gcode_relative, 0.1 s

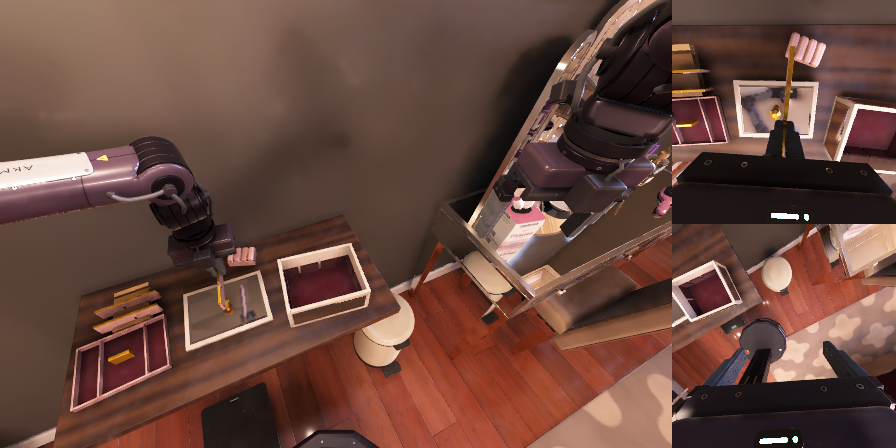R 403 -245 1253, 3 -2 -100, 1 -100 2, 110. L 483 275 1009, 4 2 -100, 32 -95 -1, 4. Base. Head 0 47. Camera 158 22 1533, 66 -1 -75, 0 -100 1

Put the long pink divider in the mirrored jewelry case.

T2 G91 G1 X2.9 Y-26.2 Z-0.1 A0.1 B0.4 C-7.6 S0.0
